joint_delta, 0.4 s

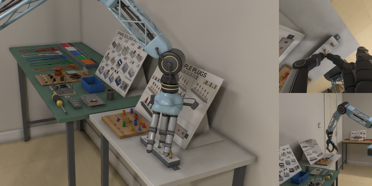R joints -9 52 -31 90 28 47 93, 776 -159 80, -4 -6 -100, -56 -83 7, 4, tips 0 -15 176, 30 106 172, 0 13 178, -30 96 176. Torso joints 528. Camera 367 -1213 676, 26 90 -36, 96 -27 3

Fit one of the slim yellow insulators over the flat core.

R503507504500503492498496t500507497i500502499m500487495r500500500
